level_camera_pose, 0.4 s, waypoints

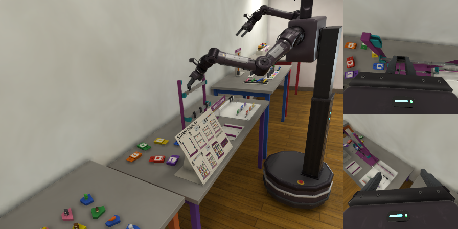R 598 219 2195, -74 66 -7, -13 -4 99, 110. L 76 434 1524, -55 75 38, 56 0 83, 23. Base. Camera 800, -4 39 92, 99 11 0
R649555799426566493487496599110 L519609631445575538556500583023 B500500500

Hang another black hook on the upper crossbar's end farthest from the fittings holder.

L519609631445575538556500583000
